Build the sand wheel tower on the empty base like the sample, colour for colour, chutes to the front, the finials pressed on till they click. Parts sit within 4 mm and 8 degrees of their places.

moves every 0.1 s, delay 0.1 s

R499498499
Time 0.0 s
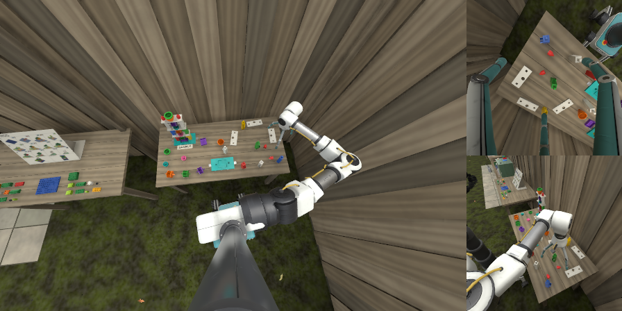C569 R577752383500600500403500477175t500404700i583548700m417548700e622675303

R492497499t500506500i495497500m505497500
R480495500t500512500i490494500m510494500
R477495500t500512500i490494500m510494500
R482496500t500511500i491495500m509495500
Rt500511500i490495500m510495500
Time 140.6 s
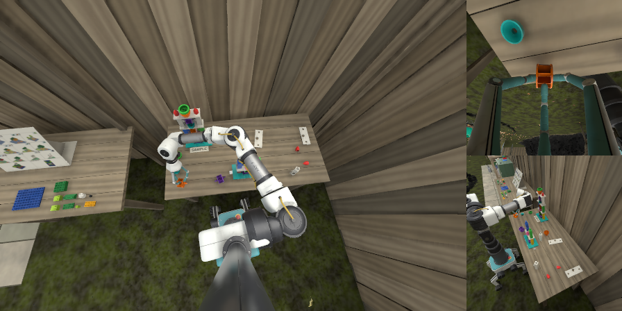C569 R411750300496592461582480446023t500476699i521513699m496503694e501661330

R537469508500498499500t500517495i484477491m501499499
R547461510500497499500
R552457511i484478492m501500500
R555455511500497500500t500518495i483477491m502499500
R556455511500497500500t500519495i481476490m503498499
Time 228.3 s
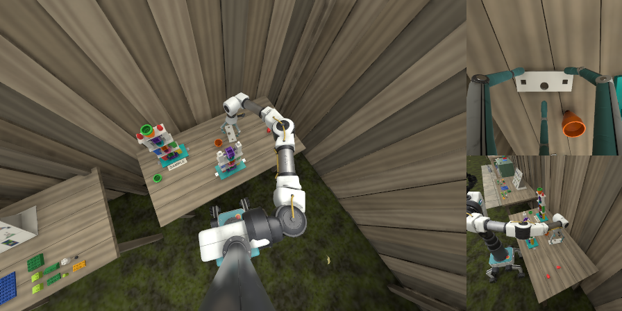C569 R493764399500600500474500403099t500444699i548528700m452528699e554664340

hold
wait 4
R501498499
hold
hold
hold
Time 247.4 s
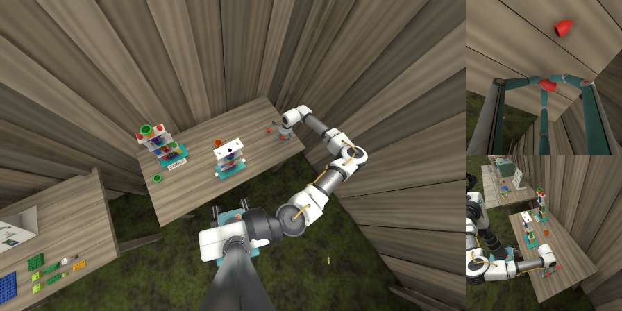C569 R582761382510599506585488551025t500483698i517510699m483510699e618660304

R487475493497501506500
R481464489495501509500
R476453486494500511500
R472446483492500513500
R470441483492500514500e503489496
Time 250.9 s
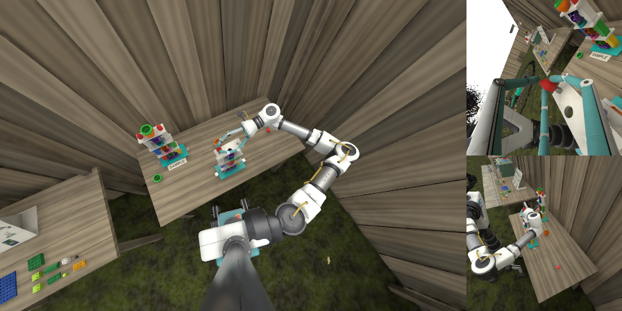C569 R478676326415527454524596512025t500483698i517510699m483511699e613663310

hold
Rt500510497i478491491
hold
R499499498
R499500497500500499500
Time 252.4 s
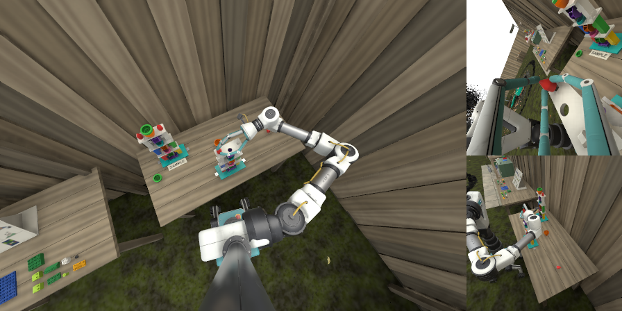C569 R478680325416527454524596512025t500483698i517510698m483511699e614664309

R500505498t500509498i477492492m523490491
R500504498
hold
R499501499
hold
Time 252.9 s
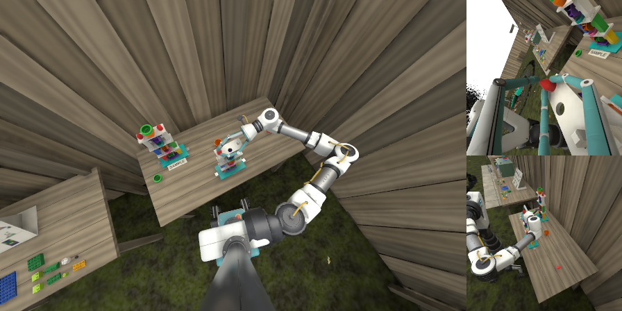C569 R478682325415527454524596512025t500483699i516510698m483510699e614665309

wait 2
Rt500505498i489496496m512495496
Rt500501500i500501500m500500501
Rt500499500i501501500m499501500
Rt500499500i501501500m499501500
Rt500498500i501501500m499501499
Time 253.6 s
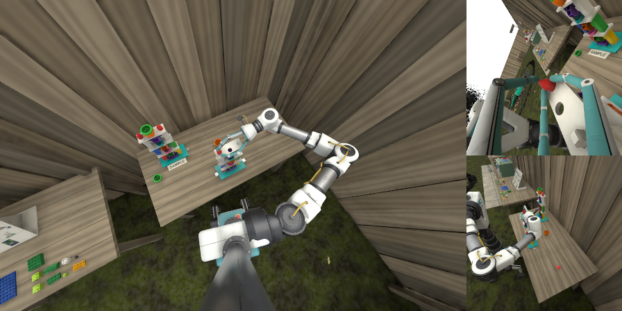C569 R478682325415527454524596512030t500480699i519511699m481510699e614665309

Rt500498500i502502500m498502500
Rt500492500i506504500m494504500
hold
Ri504502501m497502501
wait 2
Rt500500501
hold
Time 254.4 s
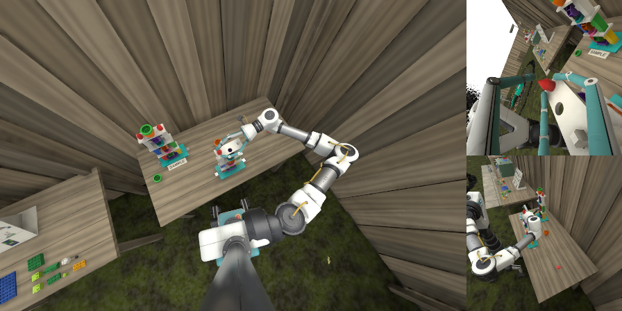C569 R478682325415527454524596512044t500472700i525515700m476514700e614665309

hold
R501497499
R504496501
R509493504
R516488508501500499500
R519483510503500495500
R518480509506500490500
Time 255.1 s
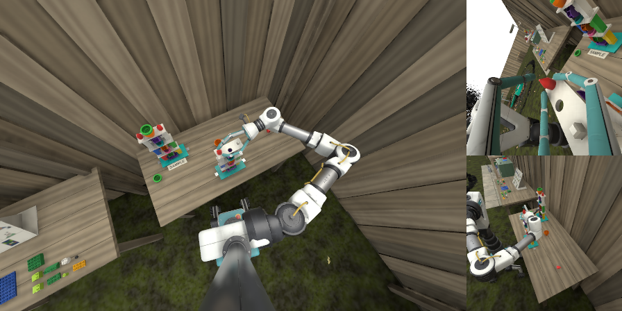C569 R482680327416528454525596512044t500472700i525515700m476514700e616663307

R511479505509499483500t500507500i495497500m506497500
R501480500513499475500t500512500i490494500m510494500
R492483495516500469500t500513500i490494500m511494500e479455521
R486486492519500466500t500512500i489493500m511494500e469445526
R483490490520500464500t500506500i495497500m505497500
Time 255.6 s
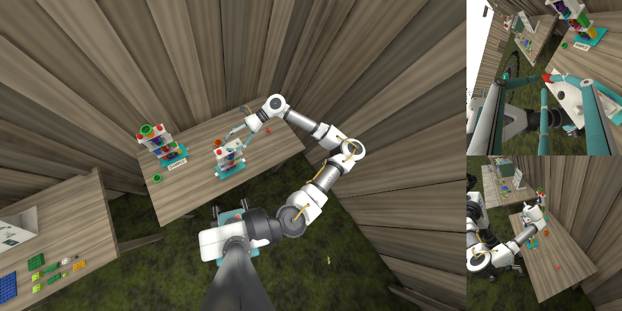C569 R485675329426553459547585524023t500483700i516510700m484509700e612653311

R481492489521500464500t500504500i495497500m504497500
R480494489521501463500t500504498i496497498m505497498
R479494489521501463500t500501500i498499500m502499500
R480495489520500465500e428433514
R481496489518500468500t500498501
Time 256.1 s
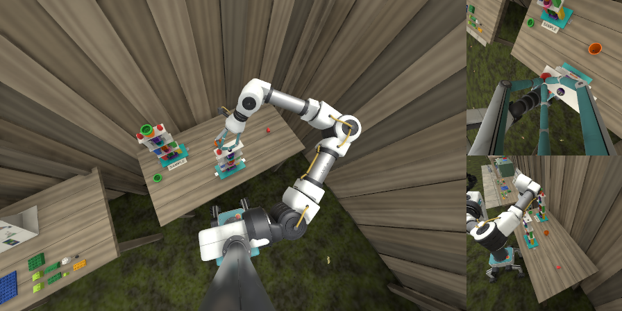C569 R480675326469593482583536543005t500491699i508505699m492504699e584622325

R485498491515500474500
R489498493511500481500
R494499495507500488500
R497499497
R499499498
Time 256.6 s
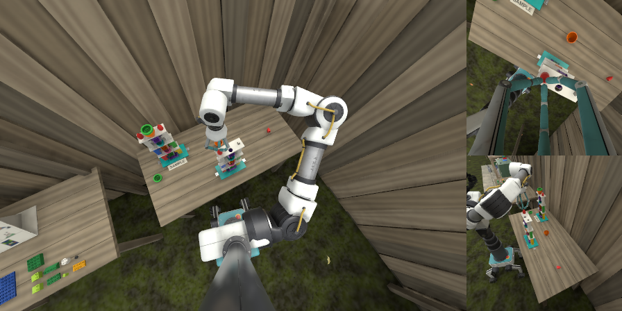C569 R478674325499600499588501547007t500490700i509505700m492505700e567607325

hold
hold
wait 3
R499500498
R498500498
hold
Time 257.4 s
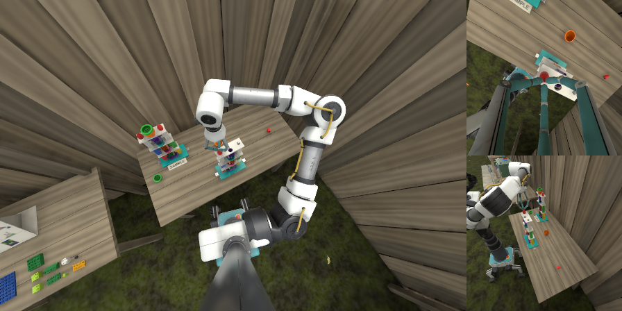C569 R478675324500600500588500547007t500490700i509505700m492505700e566607325

hold
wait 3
R499501498
R500503498
R500505498
R500506499
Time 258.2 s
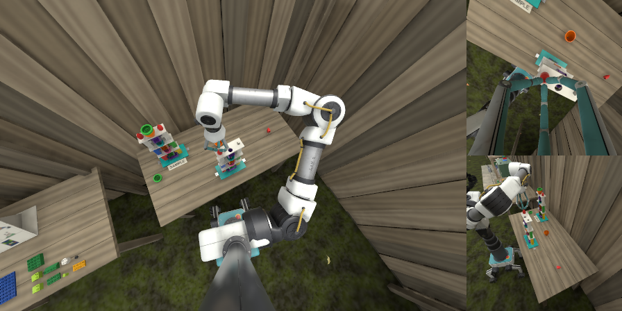C569 R478675324500600500588500547007t500490700i509505700m492505700e566608325

R500506499
R499506499
R499506499
R499506499
R499507499
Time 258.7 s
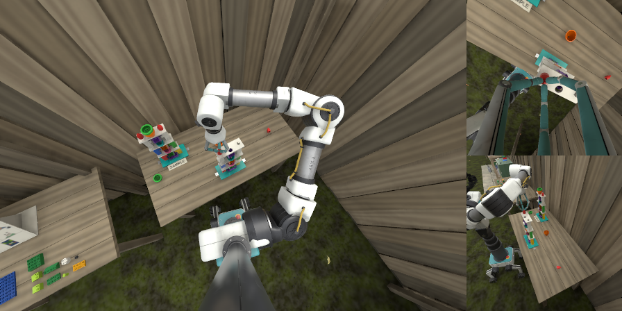C569 R478678324500600500588500547007t500490700i509505700m492505700e566609325

R500508499
R500509499
R500511499
R500513499
R500514499m501500500
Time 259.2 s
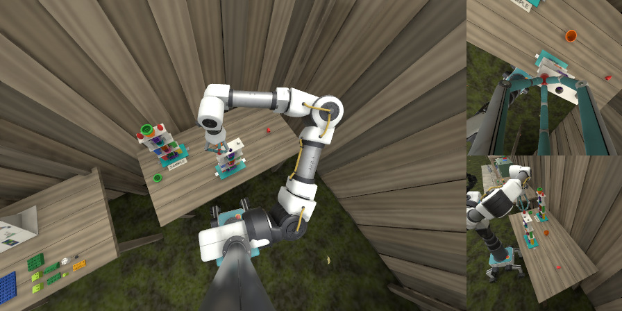C569 R478679325500600500588500547009t500490700i510506699m491505699e566610327

R500515499i497498500
R500517500t500504498i495497498m505497498e501503501
R500518500t500508497i490494496m511494496e501505502
R500519500i490494497
R500521500
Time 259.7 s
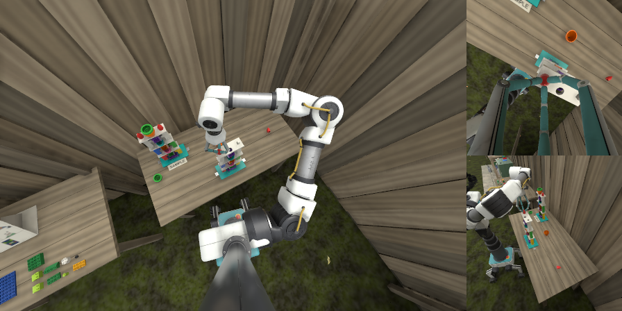C569 R477681325499600500588500547013t500489698i512507698m489507698e566610327

R499500501500500500500
R500500500500500499500
hold
R500502498m510494497
Rt500508498
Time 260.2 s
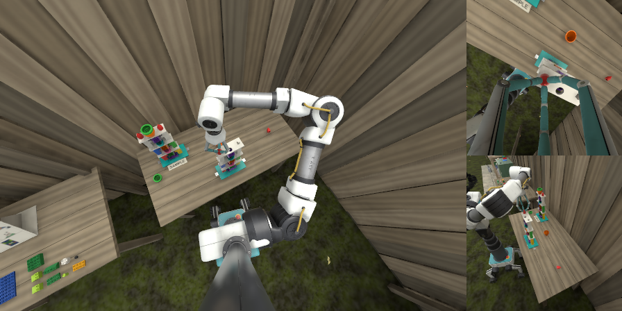C569 R478680325500600501588500547012t500489699i512507699m490506699e566609326

hold
Ri491495497
R500496499t500504499i496497499m504497499
R500486499499500499500t500499500i500500501m499500500
R500477499i501500500
R500471498t500497500i502501500m498501500
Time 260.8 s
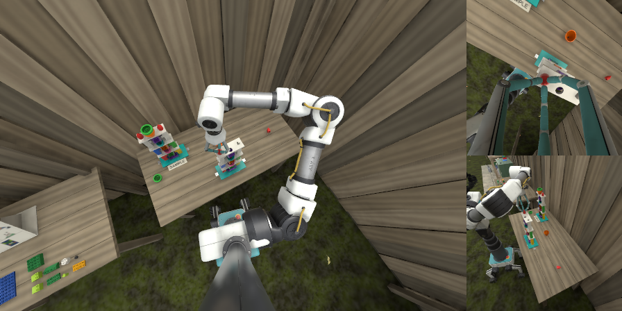C569 R478678324500600500588500547010t500490699i511506699m490506699e566608325

R499473497t500493500i505503500m495503500
R499479498m495503500e502491494
R499486499t500495500e502494496
hold
hold
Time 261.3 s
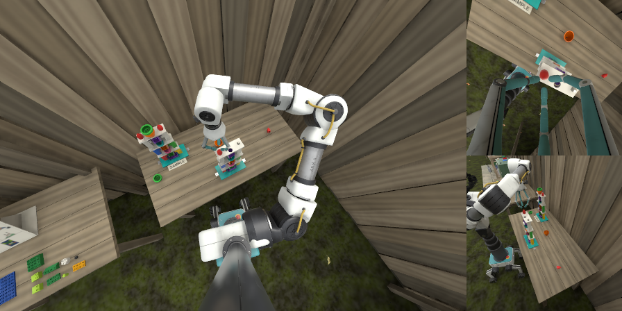C569 R478669324500600500588500547024t500482699i516509700m484509699e566605323

hold
hold
R500496500
R503493502500502500500
R510490510500506500500
R519489518500511500500t500496501i503502500m497502501
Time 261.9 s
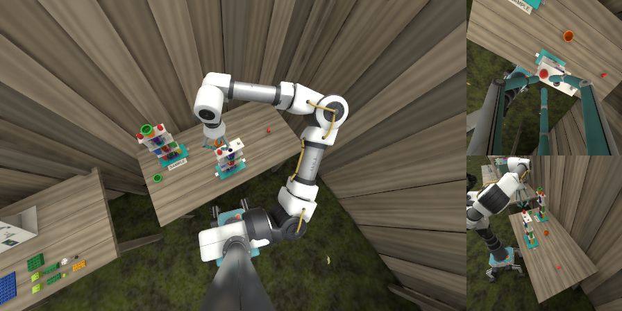C569 R479668325501600500589500546025t500481699i516509700m484509699e567605323

R531490530500517500500t500491501i508505500m492505501
R541494539499521500500t500489500i510506500m490506500e534509493
R546501545499525500500e537513493
R548509546499526499500e535514493
R545520544499527499500t500499500
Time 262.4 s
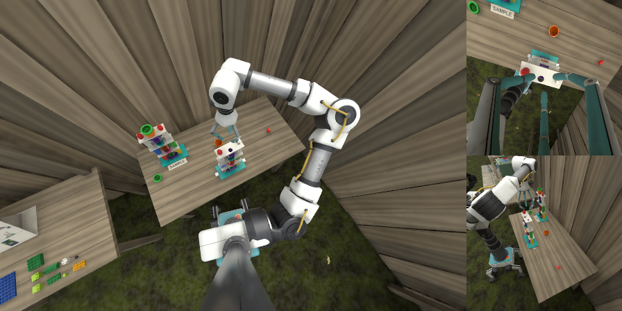C569 R491665337500600498597500525046t500470699i525515700m475515699e577607321

R542530541499527499500
R539540539499527499500
R538546537499527498500
R537549536499527498500
R536550535499527498500e519524500
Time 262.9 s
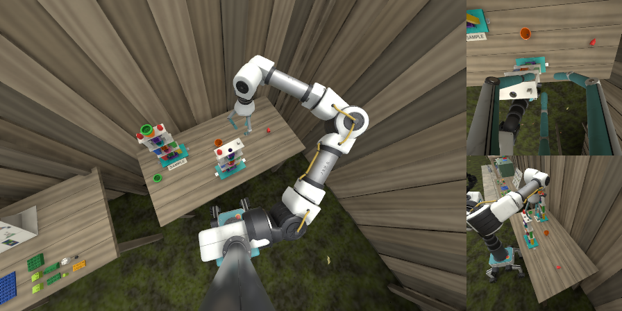C569 R509678355500600496599499486049t500469699i526515700m474515699e588616320

R537550535499527498500e517523500
R537550536499527498500e514523501
R536550536499527498500e512524502
R537551536500527498500e508524504
R536550536500527498500
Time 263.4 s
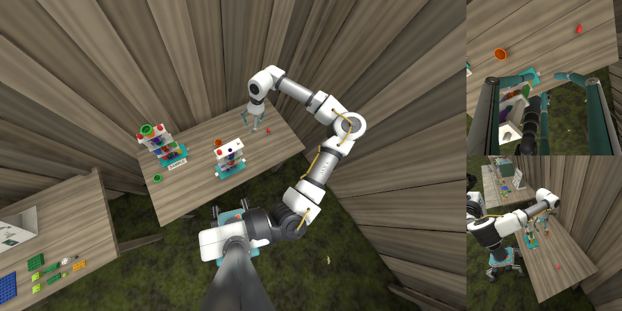C569 R524699370500600493586496450049t500469699i526515700m474515699e594625320

R537550535500527498500
R537550535499527498500
R537550535499527497500
R537550536499527497500
R536550536500527497500
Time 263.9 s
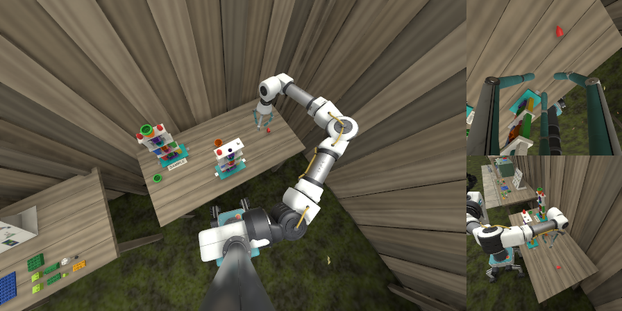C569 R539720385500600491560493421049t500469699i526515700m474515699e595635322

R537550536500527497500
R536550535500527497500
R535550534500526497500
R533550532500525497500
R527546526500520497500
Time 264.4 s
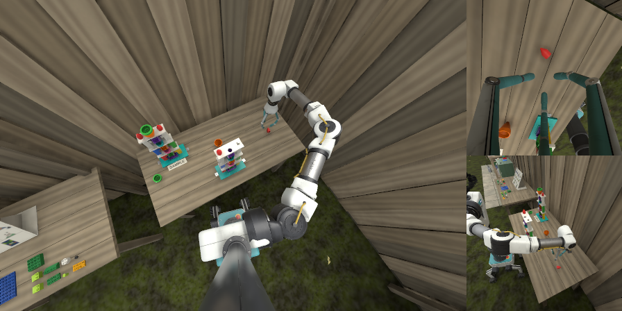C569 R555742400500599489526489404049t500469699i526515700m474515699e590647328

R521541520500515498500
R512531511501509498500
R506522505501505499500
hold
R500504499
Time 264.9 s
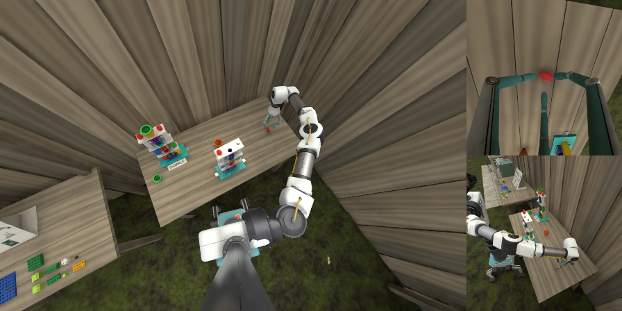C569 R563759408500599488504488401049t500469699i526515700m474515699e582660332

hold
hold
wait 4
R499497498
hold
hold
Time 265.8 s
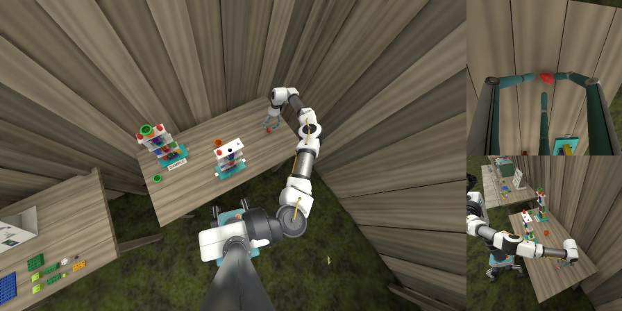C569 R563760408500599488504488401049t500469699i526515700m474515699e582660332

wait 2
R500500497
R500503496
R500510495
R500516495e494510502
R500520495
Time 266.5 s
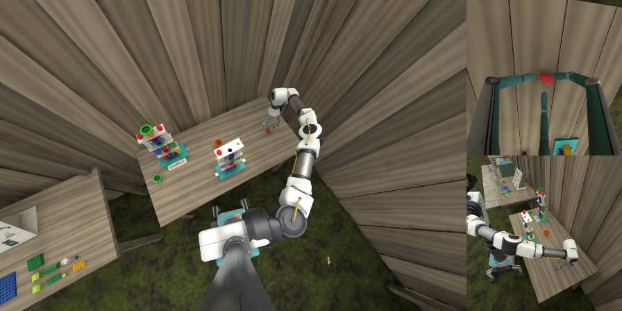C569 R563761407500599488504488401049t500469699i526515700m474515699e582661332

R500519497t500502500i499499500m501499500
R500515497t500504499i494496499m505497499
R500510498t500501500i499499500m501499500
hold
R499501498
